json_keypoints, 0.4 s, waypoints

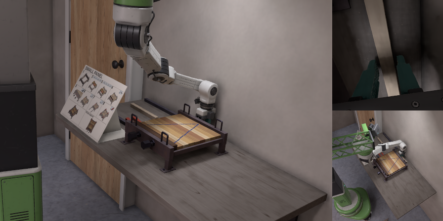R 850 265 26, 0 0 -100, 96 27 0, 33. Base. Camera -175 -1394 842, 41 84 -35, 91 -40 8
{"arm": {"points": [850.3, 264.9, 146.4, 824.6, 257.6, 26.5, 875.2, 271.6, 26.3]}, "base": [0.0, 0.0, 0.000]}

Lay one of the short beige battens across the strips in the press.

{"arm": {"points": [850.5, 264.6, 137.0, 840.7, 261.9, 17.0, 859.9, 267.2, 17.0]}}
